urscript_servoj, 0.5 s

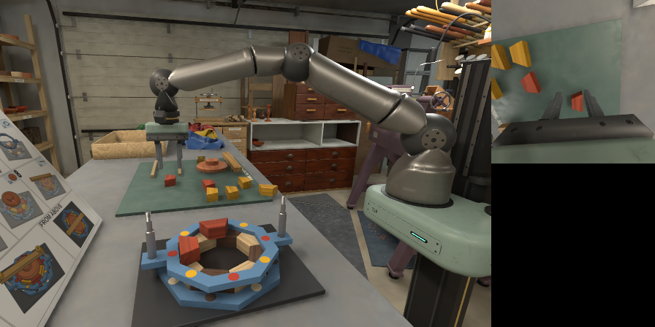R joints 34 57 31 54 -26 75 -95, 681 -235 88, 0 1 -100, 100 -5 0, 42. Torso joints 520. Base. Camera 646 517 293, -24 -93 -27, -97 24 1
servoj([0.5890, 0.9917, 0.5476, 0.9424, -0.4612, 1.3134, -1.6594])
rq_move(158)
set_torso([0.520])
set_base([0.000, 0.000, 0.0000])

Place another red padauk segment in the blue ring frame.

servoj([0.6051, 1.0866, 0.5270, 0.7826, -0.4675, 1.3592, -1.7374])
